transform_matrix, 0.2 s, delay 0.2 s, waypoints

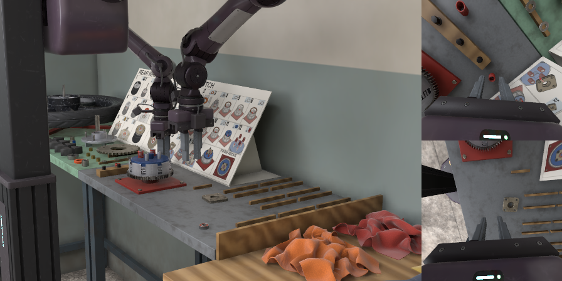R 288 -126 132, 0 0 -100, 100 1 0, 24. L 412 250 38, 0 0 -100, 77 64 0, 32. Base. Camera -521 -1466 508, 53 82 -21, 84 -54 0
right matrix: -0.005 1.000 0.000 0.288 1.000 0.005 0.004 -0.126 0.004 0.000 -1.000 0.132; gripper: 0.024
left matrix: -0.637 0.771 -0.001 0.412 0.771 0.637 0.005 0.250 0.004 0.002 -1.000 0.038; gripper: 0.032
base: 0.000 0.000 0.000

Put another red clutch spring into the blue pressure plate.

right matrix: 0.002 1.000 -0.003 0.288 1.000 -0.002 0.008 -0.126 0.008 -0.003 -1.000 0.133
left matrix: -0.642 0.767 -0.003 0.413 0.767 0.642 0.006 0.249 0.006 0.001 -1.000 0.025; gripper: 0.028
